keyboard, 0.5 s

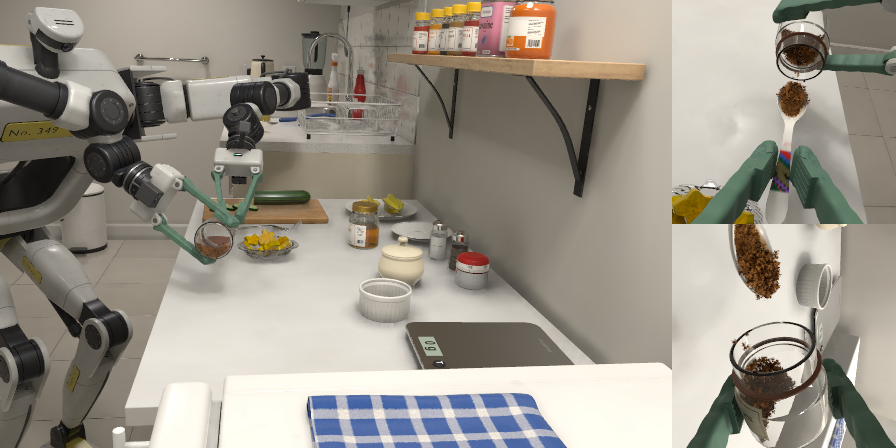R -191 319 1006, 81 47 -34, 52 -85 6, 61. L -194 323 1178, 2 63 -78, -100 0 -3, 12. Camera 1188, 1 27 96, 100 -4 0

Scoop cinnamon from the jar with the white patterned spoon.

R> w2 i2 x9 L> d22 w59 i4 e1 x1
